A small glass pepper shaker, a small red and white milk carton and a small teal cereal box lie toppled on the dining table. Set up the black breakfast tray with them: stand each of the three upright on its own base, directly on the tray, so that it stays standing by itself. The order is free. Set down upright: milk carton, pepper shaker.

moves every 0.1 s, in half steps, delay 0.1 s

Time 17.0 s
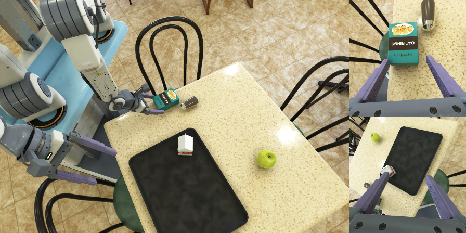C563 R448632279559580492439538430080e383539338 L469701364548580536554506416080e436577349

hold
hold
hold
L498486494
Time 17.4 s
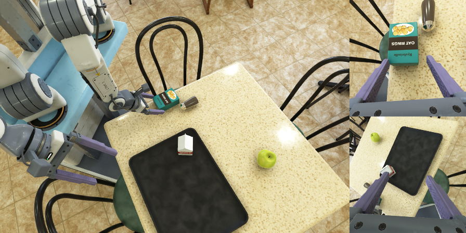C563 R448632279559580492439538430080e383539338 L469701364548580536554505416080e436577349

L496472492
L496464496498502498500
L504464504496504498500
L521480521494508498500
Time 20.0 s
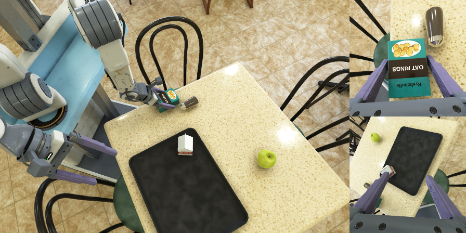C563 R448632279559580492439538430080e383539338 L481709374552581529549500413077e451584351

L500498500500500500496
hold
L500498500500500500496
hold
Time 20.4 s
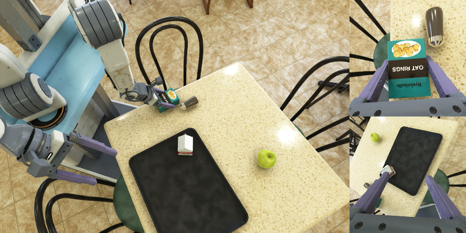C563 R448632279559580492439538430080e383539338 L481709373552581529549500413070e451584351

L500498500500500500496
hold
L500500500500500500496
L500498500500500500505
L500484500
L500468500
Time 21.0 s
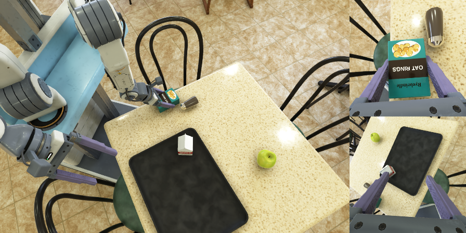C563 R448632279559580492439538430080e383539338 L481709373552581529549500413069e451584351

L496454494496496502500
L489448487490492505500
L480446475480484507500
L472448464471478512500
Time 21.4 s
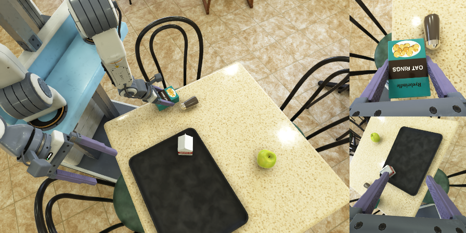C563 R448632279559580492439538430080e383539338 L481703373550582528550499414069e449577354

L469452450463474514500
L466454442461472517500
L466456434459472517500
L467456426457474519500
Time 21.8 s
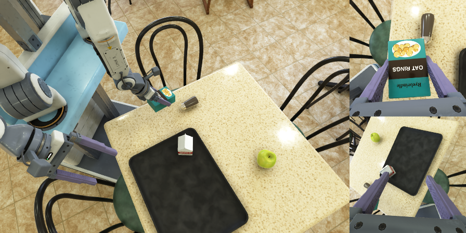C563 R448632279559580492439538430080e383539338 L476695366542589519561488422069e445565362

L469460420457474519500
L470464414455476521500
L472468406457478521500
L474472401457478523500
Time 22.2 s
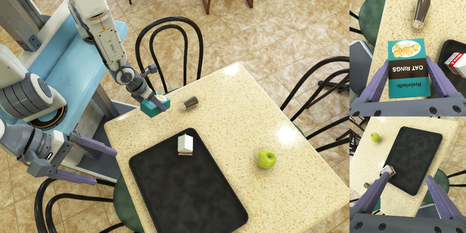C563 R448632279559580492439538430080e383539338 L471689354531595503574478436069e441557370

L475478395457478525500
L479482391457480525500
L486488401463484522500
L490494412469486520500
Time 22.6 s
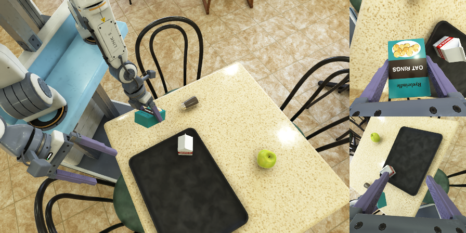C563 R448632279559580492439538430080e383539338 L467685338519597483584475451069e441555372

L493498422473488518500
L495500420473488518500
L498506406469486520500
L501512388465482522500
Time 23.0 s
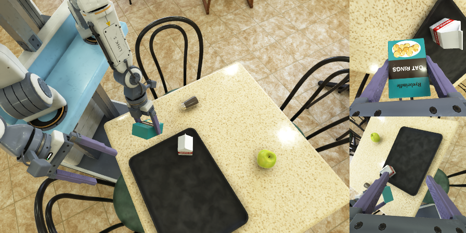C563 R448632279559580492439538430080e383539338 L465685324511594469589477462069e443558370

L506518373462480526500
L512522367460480527500
L518526369458480527500
L524528370457480525500
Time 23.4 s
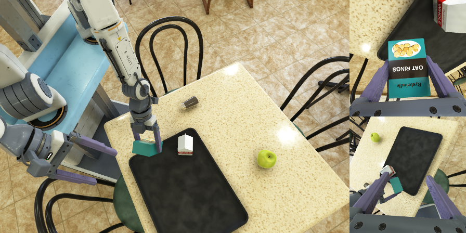C563 R448632279559580492439538430080e383539338 L466687306503588452595483475069e447565364

L528530372455480525500
L534530378455480523500
L537528389457482521500
L536522406463484516500
